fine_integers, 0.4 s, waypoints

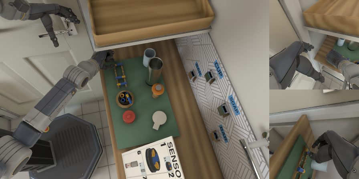R 484 162 51, 66 -6 -75, 18 98 8, 6, tips 15 32 124, 16 62 125, 6 44 74, -10 40 66, -21 39 59. L 354 227 241, 27 -34 -90, -77 -63 1, 96, tips 15 12 123, 21 -106 124, 4 -106 125, -13 -107 122, -28 -104 102. Base. Camera 410 -261 786, 15 34 -93, 93 -36 2
48445,16175,5122,2573,24014,83,625,1475,3158,12411,1558,6190,12544,644,4377,7447,-962,3999,6619,-2150,3911,5923,35389,22679,24141,26049,-12295,5974,9600,1503,1196,12310,2111,-10563,12425,400,-10616,12531,-1256,-10692,12153,-2815,-10436,10223,0,0,0

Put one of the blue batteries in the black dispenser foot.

48478,16323,5030,2017,23768,-116,638,1471,3179,12416,1552,6147,12552,640,4386,7386,-967,3999,6632,-2132,3912,5928,35380,22651,24144,26052,-12298,5966,9600,1501,1195,12310,2112,-10563,12425,400,-10616,12531,-1257,-10692,12153,-2816,-10435,10223,-5,5,-3
